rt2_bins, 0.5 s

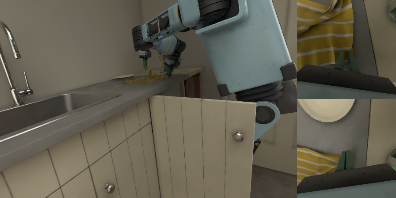R 623 -154 984, 13 2 -99, 18 -98 0, 2. L 418 -142 927, 48 -17 -86, -33 -94 0, 14. Base. Camera -97 839 1064, 57 -78 -26, -82 -56 -12

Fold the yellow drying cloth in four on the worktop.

0 132 124 124 128 125 62 251 128 128 128 128 128 128 222 128 128 128
